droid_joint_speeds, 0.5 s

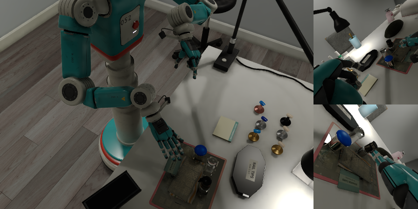R joints 23 36 -25 107 6 -73 46, 400 -202 804, 15 -7 -99, 96 -25 16, 19, tips 37 68 49, 18 94 64, 2 101 67, -11 95 64, -27 82 55. L joints 57 30 -62 131 27 -81 78, 329 -26 920, 10 -43 -90, -97 16 -18, 47, tips 10 7 80, 10 -70 80, 4 -29 49, -7 -27 44, -14 -26 40. Torso joints 316. Camera 611 -501 1469, -39 47 -79, 77 64 0

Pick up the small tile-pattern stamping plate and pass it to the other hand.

[0.46, -0.33, -0.19, -1.27, -0.10, 0.61, -0.24, 0.70, 0.000, 0.000, 0.000, 0.000, 0.000, 0.000, 0.000, 0.000, 0.000, 0.000, 0.000, 0.000, 0.000, 0.000, 0.000, 0.00, 0.00, 0.00, 0.01, 0.00, -0.01, 0.00, 0.26, 0.000, 0.000, 0.000, 0.000, 0.000, 0.000, 0.000, 0.000, 0.000, 0.000, 0.000, 0.000, 0.000, 0.000, 0.000, 0.000]
